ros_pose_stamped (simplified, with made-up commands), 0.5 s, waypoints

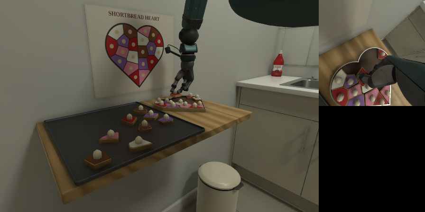R 511 -204 57, -4 60 -80, 5 -80 -60, 0, tips 47 35 121, 20 44 118, 5 40 64. Base. Camera 26 406 234, 68 -68 -30, -71 -71 -1
pose: {position: {x: 0.5105, y: -0.2038, z: 0.0565}, orientation: {x: -0.948, y: -0.031, z: 0.012, w: 0.318}}
gripper: {position: 0.0000}
thumb: {thumb_x: 0.0472, thumb_y: 0.0354, thumb_z: 0.1210}
index: {index_x: 0.0202, index_y: 0.0435, index_z: 0.1182}
middle: {middle_x: 0.0051, middle_y: 0.0400, middle_z: 0.0643}
base: {forward: 0.0000, left: 0.0000, turn_left: 0.000}

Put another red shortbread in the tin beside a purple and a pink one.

pose: {position: {x: 0.5113, y: -0.2014, z: 0.0365}, orientation: {x: -0.948, y: 0.018, z: -0.005, w: 0.318}}
thumb: {thumb_x: 0.0450, thumb_y: 0.0380, thumb_z: 0.1210}
index: {index_x: 0.0202, index_y: 0.0428, index_z: 0.1178}
middle: {middle_x: 0.0051, middle_y: 0.0401, middle_z: 0.0643}
base: {forward: 0.0002, left: 0.0000, turn_left: 0.000}
